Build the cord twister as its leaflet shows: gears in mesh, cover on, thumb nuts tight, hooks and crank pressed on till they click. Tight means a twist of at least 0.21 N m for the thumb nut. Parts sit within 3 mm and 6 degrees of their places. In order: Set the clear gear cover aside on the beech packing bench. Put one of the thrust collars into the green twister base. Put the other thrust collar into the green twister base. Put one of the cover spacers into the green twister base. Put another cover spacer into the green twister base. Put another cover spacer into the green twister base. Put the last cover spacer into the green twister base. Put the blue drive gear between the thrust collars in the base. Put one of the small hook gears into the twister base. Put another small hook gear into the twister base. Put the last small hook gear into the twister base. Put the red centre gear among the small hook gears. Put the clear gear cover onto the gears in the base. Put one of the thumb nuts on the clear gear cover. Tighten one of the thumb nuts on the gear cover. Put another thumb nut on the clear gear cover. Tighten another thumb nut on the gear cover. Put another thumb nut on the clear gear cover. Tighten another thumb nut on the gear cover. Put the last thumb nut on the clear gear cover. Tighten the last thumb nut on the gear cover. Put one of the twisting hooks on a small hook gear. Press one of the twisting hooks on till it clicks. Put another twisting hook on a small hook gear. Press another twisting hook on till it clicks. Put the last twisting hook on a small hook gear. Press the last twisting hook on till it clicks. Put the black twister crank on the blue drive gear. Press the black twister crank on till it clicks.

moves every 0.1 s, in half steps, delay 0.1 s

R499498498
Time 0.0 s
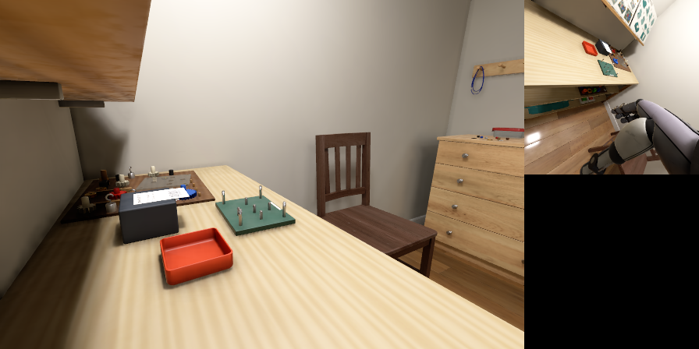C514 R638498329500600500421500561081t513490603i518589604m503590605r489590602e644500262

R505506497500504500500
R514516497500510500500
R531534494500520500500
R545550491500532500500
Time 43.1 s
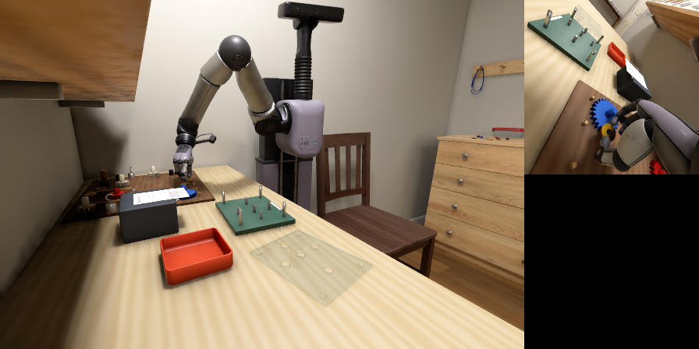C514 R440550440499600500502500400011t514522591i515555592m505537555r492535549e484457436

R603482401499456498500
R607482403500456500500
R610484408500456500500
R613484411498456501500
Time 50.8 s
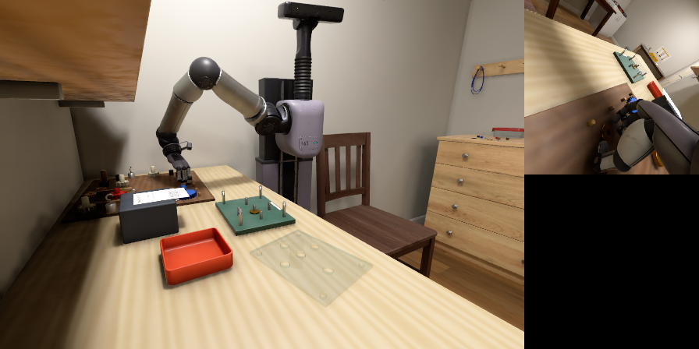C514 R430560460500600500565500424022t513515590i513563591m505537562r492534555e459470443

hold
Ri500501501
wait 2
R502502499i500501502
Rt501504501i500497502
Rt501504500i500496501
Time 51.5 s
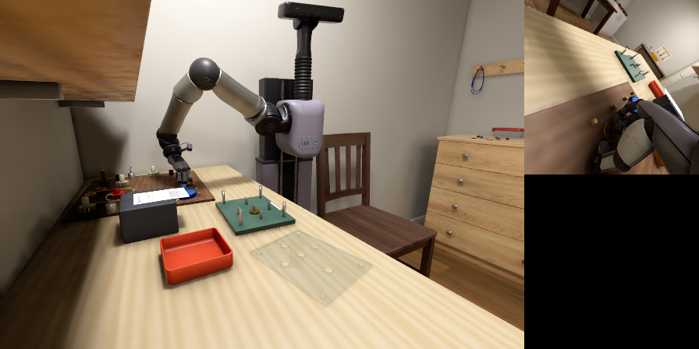C514 R430561460500600500565500424022t513515590i514563591m505537562r492534555e458470443

R501502502t501504500i501496501
R501502502t500503500i500495501
Ri500496501
Rt500502500i500496501
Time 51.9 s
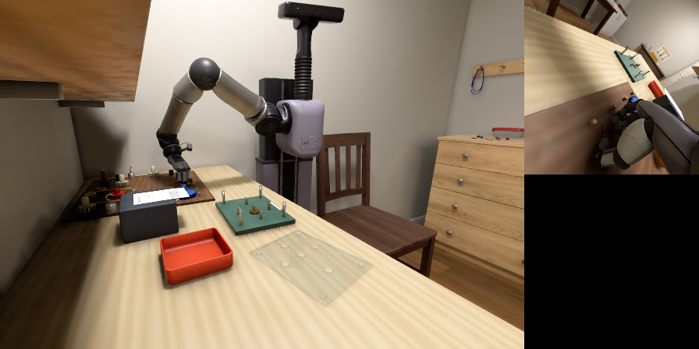C514 R431561459500600500565500424015t514520591i514558591m505537562r492534555e459470443

Rt501503500i501495501
Rt501503500
Rt500500499i500499500
Rt500502499i500498499m500500498r500500499
Ri500497499m500500497r500500497
Rt500504499i500496499
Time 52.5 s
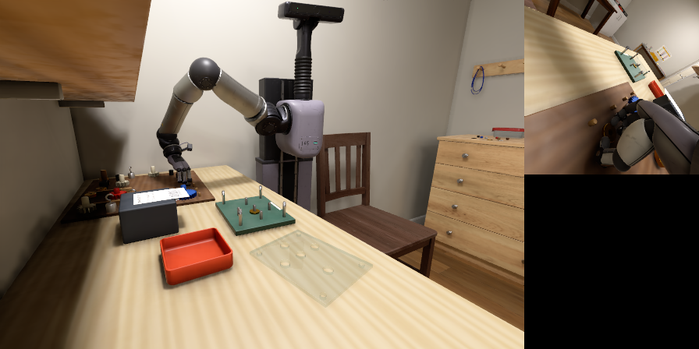C514 R431561460500600500565500424012t514521590i515556591m505537561r492534554e459470443

Rm500500497r500500498
Rr500500498
Rm500500497r500500498
Rr500500498
hold
R500498500i501495499m500501498r500501498
R500490500
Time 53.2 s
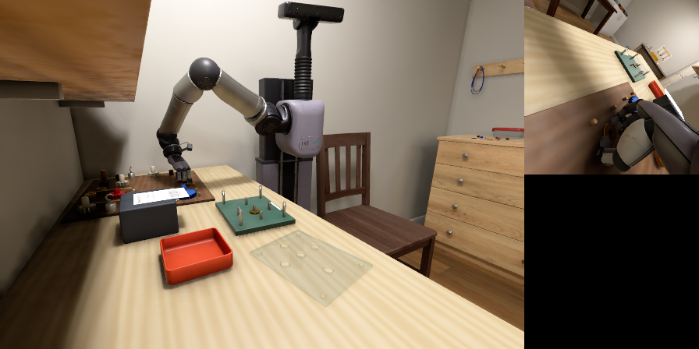C514 R431561460500600500565500424012t514522591i514556591m505537556r492534550e459470443

R501480502
R503470501
R508462498
R515456490
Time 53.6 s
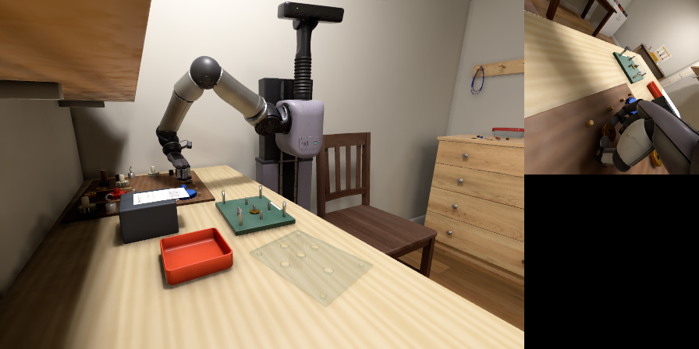C514 R430558460500600500565500424012t514522591i515556592m505538554r492535548e460469443

R531460474500498500500e542466489
R554472452500496500500
R578484435499494498500
R594490422499494498500
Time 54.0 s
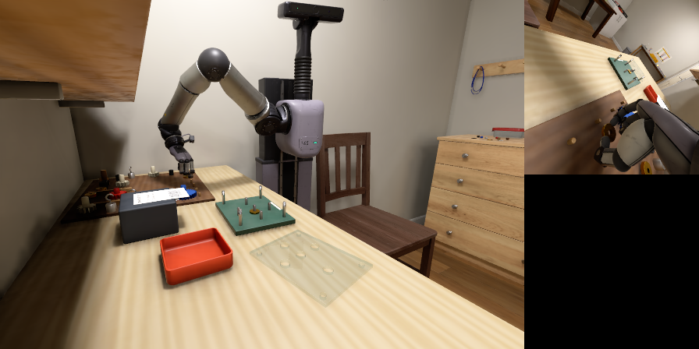C514 R436552455500600500566500425012t514522591i515556592m505538554r492535548e466464441

R602494415500492500500
R605494413500492500500
R606494410500492500500
R603494410500492500500
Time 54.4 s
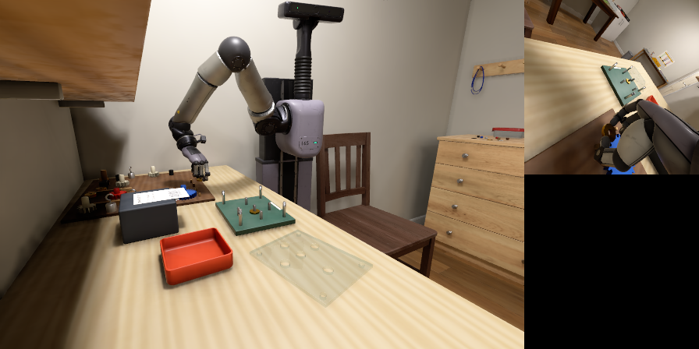C514 R452552441500600500569500427012t514522591i515556592m505538554r492535548e482458436

R602494408e601478497
R602494408499494498500
R602494408499492498500
R604494411499492498500
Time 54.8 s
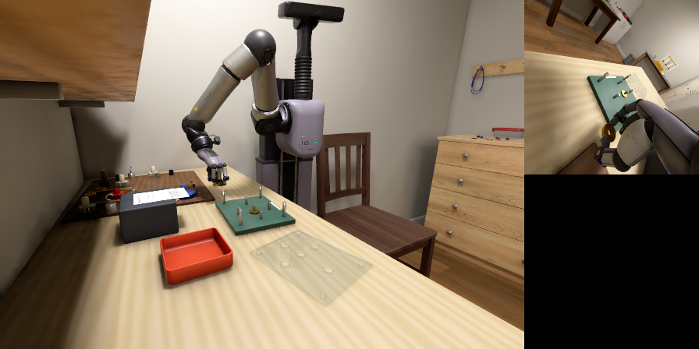C514 R469551425500600500571501430012t514522591i515556592m505538554r492535548e499455434

R602494419499492498500
R597496431499494498500
R577500449
R550508471498496501500
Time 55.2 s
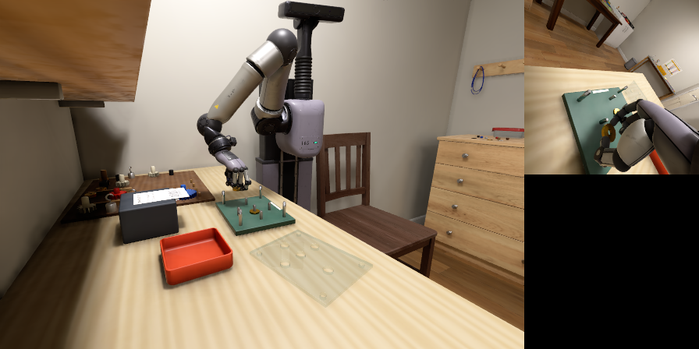C514 R485550412500600501574500433012t514522591i515556592m505538554r492535548e514454436

R526510486498498501500
R512510493
R505506497
hold
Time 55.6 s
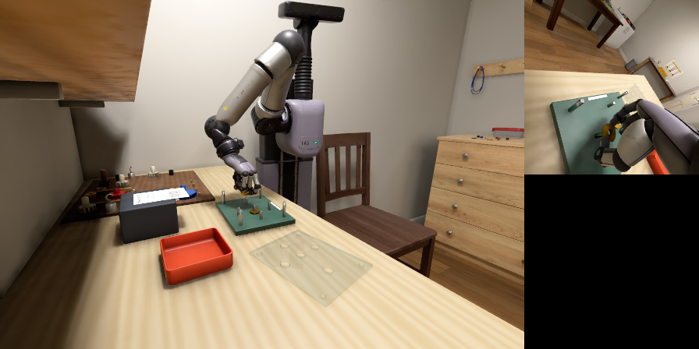C514 R489552409500600500575500434012t514522591i515556592m505538554r492535548e518455436

R502502499
hold
hold
hold
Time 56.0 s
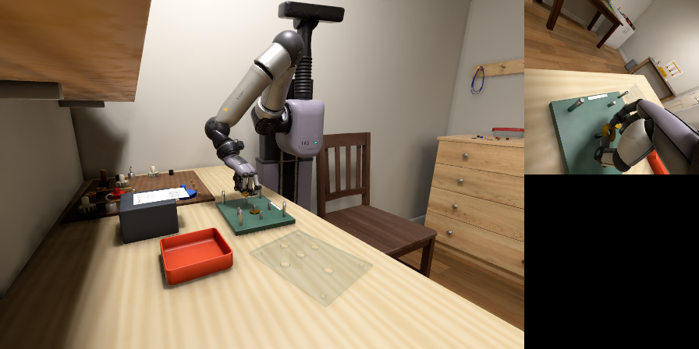C514 R489553409500600500575500434012t514522591i515556592m505538554r492535548e518455436

R502502504
R501504506
R500508504
R498508501
R498508501
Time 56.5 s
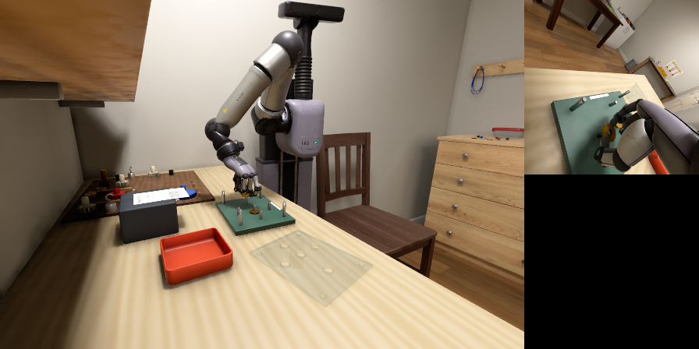C514 R489554410500600500575500434012t514522591i515556592m505538554r492535548e518455435

R498504505
R504502507
R507500505
R509500500
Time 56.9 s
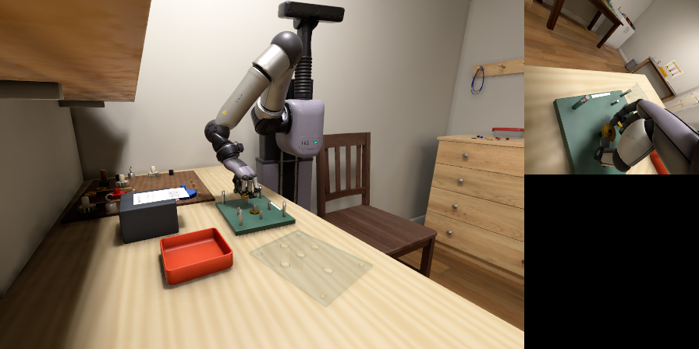C514 R489554410500600500575500434012t514522591i515556592m505538554r492535548e517456435

R506504494
R503512496
R500522500
R499528503
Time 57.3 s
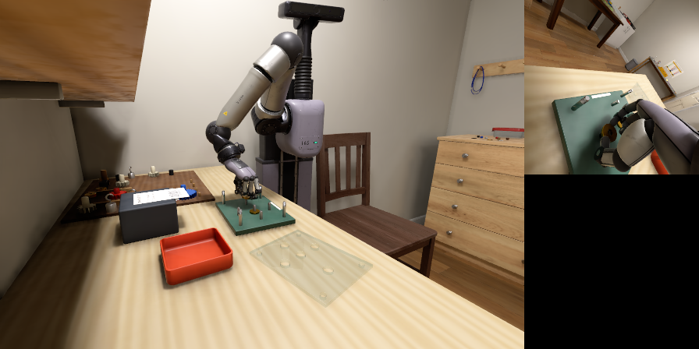C514 R490556409500600500575500434012t514522591i515556592m505538554r492535548e517456434

R499526503
R499516503
hold
hold
